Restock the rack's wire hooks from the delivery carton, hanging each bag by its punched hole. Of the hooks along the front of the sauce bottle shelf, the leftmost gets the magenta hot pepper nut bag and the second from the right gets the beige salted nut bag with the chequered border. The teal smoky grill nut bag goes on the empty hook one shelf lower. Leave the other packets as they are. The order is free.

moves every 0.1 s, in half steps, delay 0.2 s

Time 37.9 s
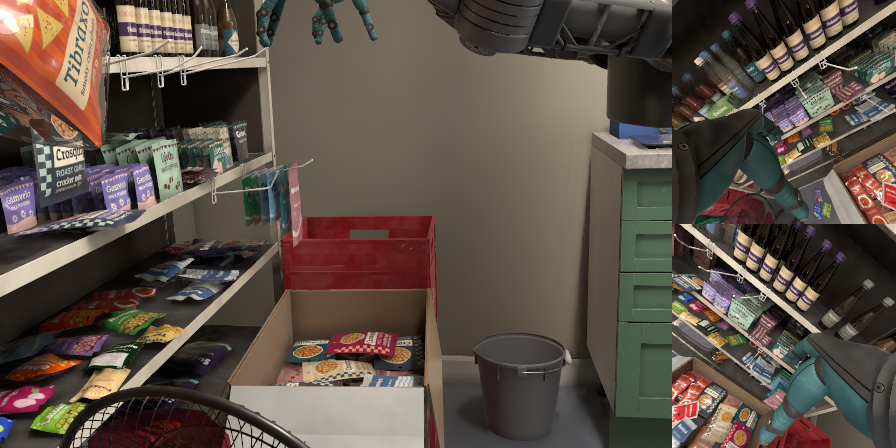C512 R503486662500600500400500508096t515488623i521606624m504606625r487607622e587485711 L484489567500600500600500492096t515512623i521394624m504394625r487393622e551485497

R500532500e500532500 L500532500e500532500
R500534500e500532500 L500534500e500534500
R500534500e500532500 L500532500e500534500
R500530500e500532500 L500532500e500532500
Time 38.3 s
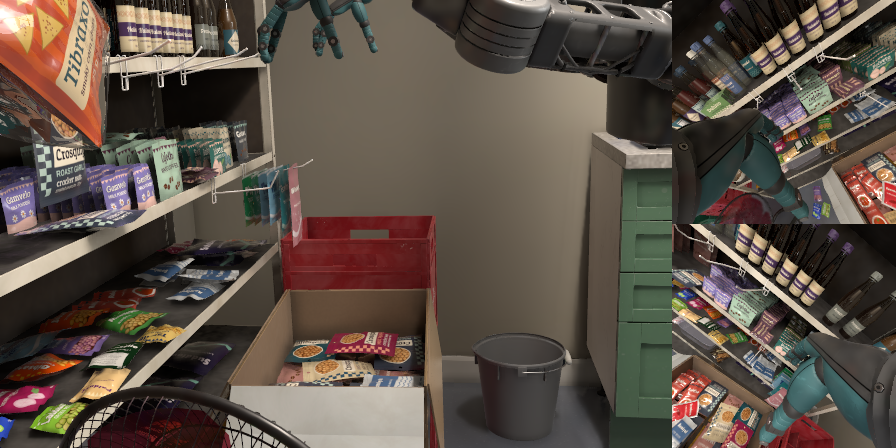C512 R503493662500600500400500508096t515488623i521606624m504606625r487607622e587492711 L484496568500600500600500492096t515512623i521394624m504394625r487393622e551492497

R500530500e500532500 L500532500e500532500
R500532500e500532500 L500532500e500532500
R500532500e500532500 L500530500e500532500
R500532500e500532500 L500532500e500530500
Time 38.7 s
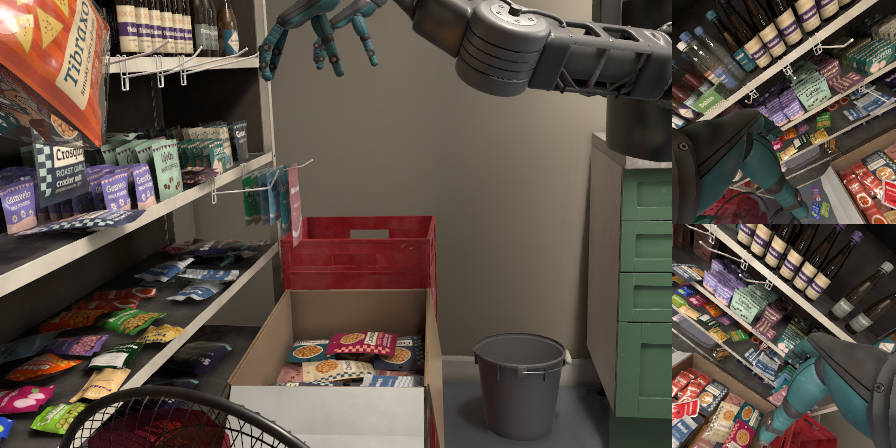C512 R503500662500600500400500508096t515488623i521606624m504606625r487607622e587499711 L484503568500600500600500492096t515512623i521394624m504394625r487393622e551499497

R500532500e500532500 L500532500e500532500
R500532500e500532500 L500532500e500532500
R500530500e500532500 L500530500e500532500
R500530500e500532500 L500530500e500530500
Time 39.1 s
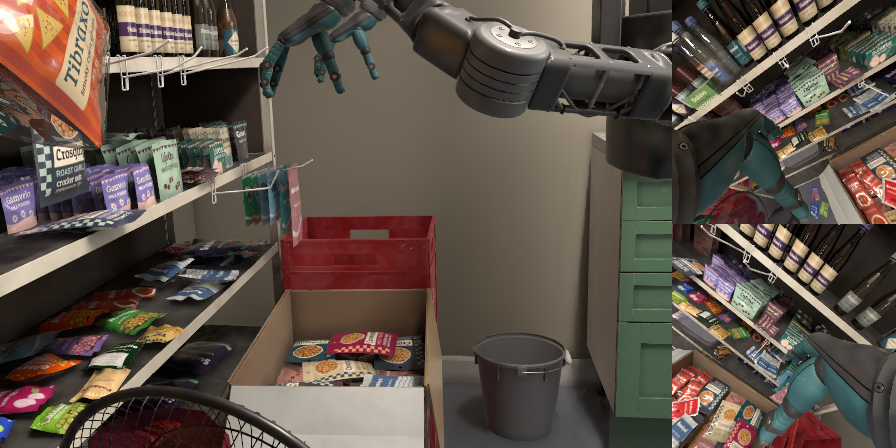C512 R503507662500600500400500508096t515488623i521606624m504606625r487607622e587506711 L485509567500600500600500492096t515512623i521394624m504394625r487393622e551506497

R500532500e500530500 L500530500e500530500
R500532500e500530500 L500530500e500530500
R500530500e500530500 L500530500e500530500
R500528500e500530500 L500530500e500530500
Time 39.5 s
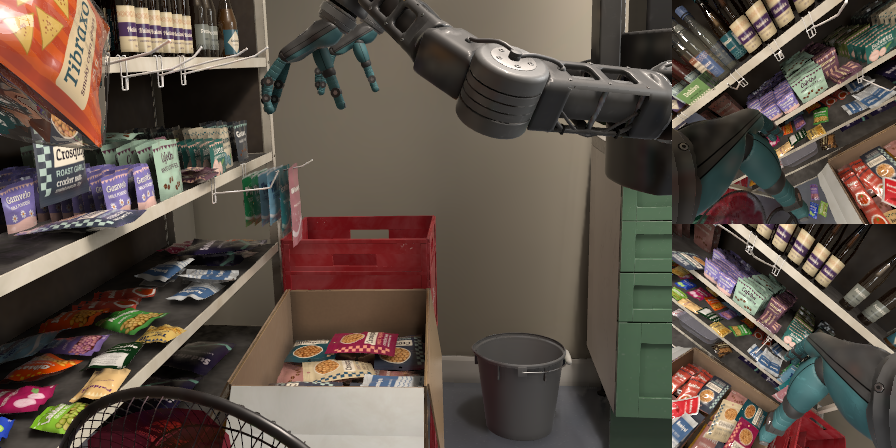C512 R503513662500600500400500508096t515488623i521606624m504606625r487607622e587512711 L484516567500600500600500492096t515512623i521394624m504394625r487393622e551512497

R500528500e500530500 L500530500e500530500
R500530500e500530500 L500530500e500530500
R500532500e500530500 L500532500e500530500
R500530500e500530500 L500530500e500530500
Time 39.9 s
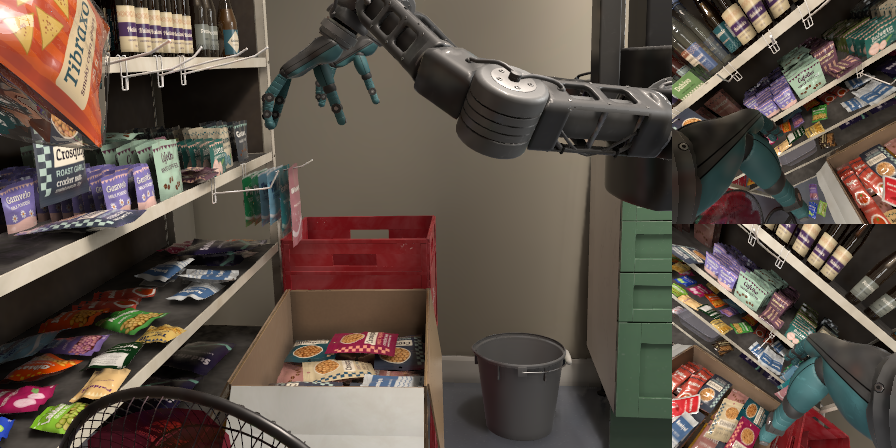C512 R503520662500600500400500508096t515488623i521606624m504606625r487607622e587519711 L484523567500600500600500492096t515512623i521394624m504394625r487393622e551519497

R500530500e500530500 L500530500e500530500
R500530500e500530500 L500528500e500530500
R500530500e500530500 L500530500e500530500
R500530500e500530500 L500530500e500530500
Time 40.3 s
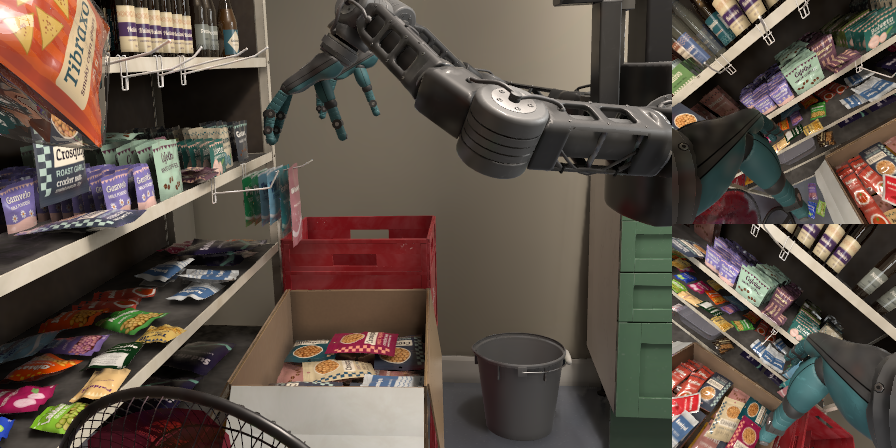C512 R503526662500600500400500508096t515488623i521606624m504606625r487607622e587525711 L484529568500600500600500492096t515512623i521394624m504394625r487393622e551525497

R500530500e500530500 L500530500e500530500
R500530500e500530500 L500528500e500530500
R500530500e500530500 L500530500e500530500
R500530500e500530500 L500532500e500530500
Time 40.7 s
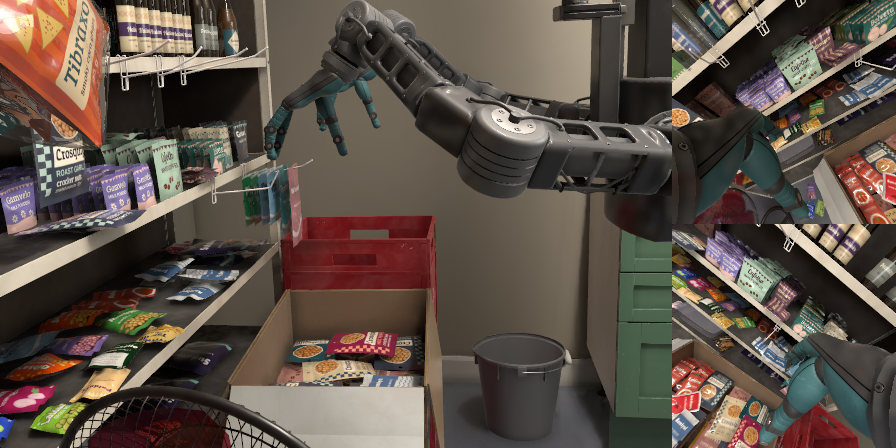C512 R503533662500600500400500508096t515488623i521606624m504606625r487607622e587532711 L485536567500600500600500492096t515512623i521394624m504394625r487393622e551532497

R500530500e500530500 L500532500e500532500
R500530500e500530500 L500530500e500530500
R500528500e500530500 L500528500e500528500
R500528500e500528500 L500528500e501528502
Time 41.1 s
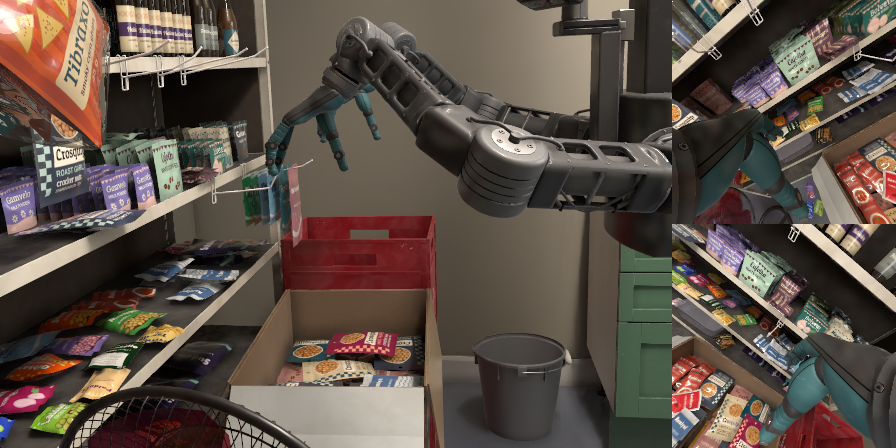C512 R503539662500600500400500508096t515488623i521606624m504606625r487607622e587538711 L484542567500600500600500492096t515512623i521394624m504394625r487393622e551538497

R500528500e498532497 L500528500e499530503
R500524500e498532497 L500524500e500530504
R501516497e498520497 L500514500e499520503
R500508500e500510500 L500510500
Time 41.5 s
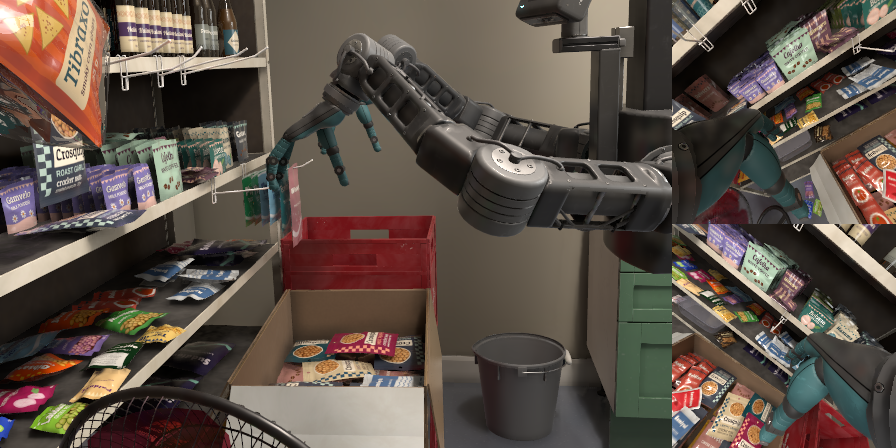C512 R503545662500600500400500508096t515488623i521606624m504606625r487607622e587545710 L485548567500600499600500492096t515512623i521394624m504394625r487393622e551545498

hold
hold
R500502500
hold
